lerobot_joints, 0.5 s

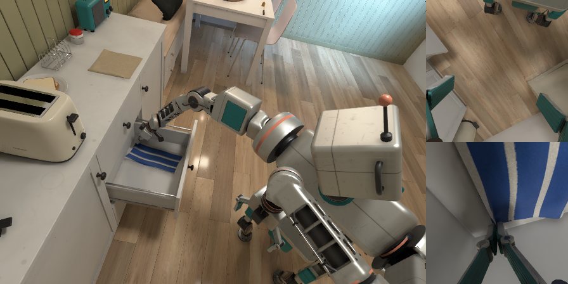R joints -53 105 20 54 22 7 130, 474 -930 381, 30 -39 -87, 79 61 0, 2. L joints 165 0 -86 99 -98 109 -114, 489 -79 835, 0 0 -100, 0 100 0, 144. Torso joints 18. Camera 878 -5 1572, -51 -43 -75, -77 61 17
{"right_j1.pos": -53.2, "right_j2.pos": 105.3, "right_j3.pos": 20.4, "right_j4.pos": 54.1, "right_j5.pos": 21.9, "right_j6.pos": 7.5, "right_j7.pos": 129.8, "right_grip.pos": 1, "left_j1.pos": 164.7, "left_j2.pos": -0.2, "left_j3.pos": -85.7, "left_j4.pos": 99.3, "left_j5.pos": -97.6, "left_j6.pos": 108.7, "left_j7.pos": -114.5, "left_grip.pos": 100, "t1.pos": 18.5}

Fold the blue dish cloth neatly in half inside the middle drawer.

{"right_j1.pos": -41.3, "right_j2.pos": 108.3, "right_j3.pos": 6.6, "right_j4.pos": 55.8, "right_j5.pos": 21.1, "right_j6.pos": 8.5, "right_j7.pos": 134.4, "right_grip.pos": 0, "left_j1.pos": 164.7, "left_j2.pos": -0.2, "left_j3.pos": -85.7, "left_j4.pos": 99.3, "left_j5.pos": -97.6, "left_j6.pos": 108.7, "left_j7.pos": -114.5, "left_grip.pos": 100, "t1.pos": 18.5}
